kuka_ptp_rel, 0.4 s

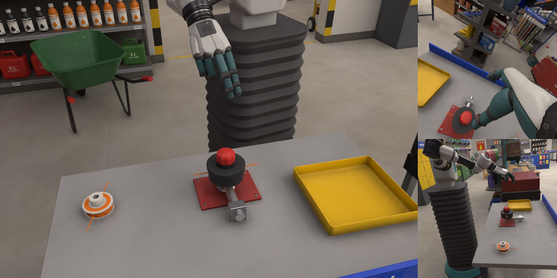R joints -21 111 125 41 -33 91, 489 -345 317, 17 17 -97, 97 -20 13, 96, tips 15 -12 123, 23 106 124, 6 106 125, -10 40 66, -21 39 60. Torso joints 453. Base. Camera 1110 -629 638, -77 29 -56, 38 93 -3

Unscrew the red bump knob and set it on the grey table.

PTP_REL {A1 3.33, A2 -13.63, A3 -0.39, A4 -4.12, A5 -4.63, A6 -0.12}
